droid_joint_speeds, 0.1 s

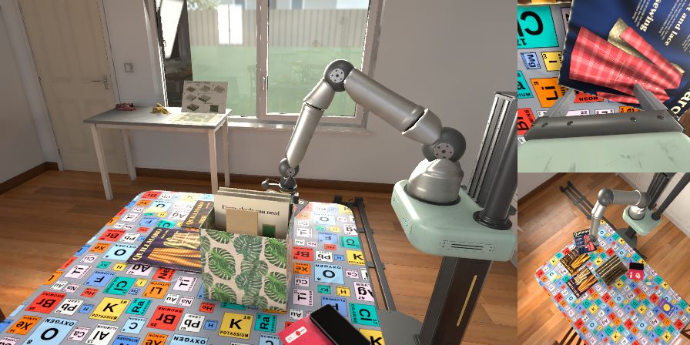R joints 18 55 8 108 -29 18 12, 509 -107 18, 1 -5 -100, 4 -100 5, 110. Torso joints 584. Base. Camera 462 968 691, 13 -90 -40, -99 -15 0

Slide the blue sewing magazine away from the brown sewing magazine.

[-0.30, -0.15, -0.27, 0.52, 0.31, -0.43, 0.60, 0.01, 0.000, 0.000, 0.000, 0.00]
